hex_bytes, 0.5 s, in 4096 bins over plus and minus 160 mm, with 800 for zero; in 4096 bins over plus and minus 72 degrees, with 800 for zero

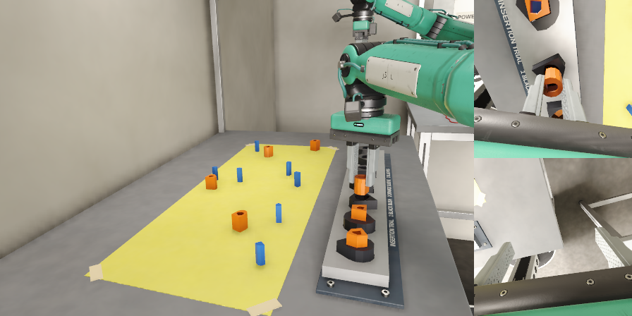R 429 59 1298, 0 100 0, 43 0 90, 110. L 222 246 638, 0 100 1, -76 0 65, 23. Base. Camera 326, -2 29 96, 100 5 0

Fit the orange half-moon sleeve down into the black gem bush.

80080080080080080000080B7EC8D980980B800FED800800800
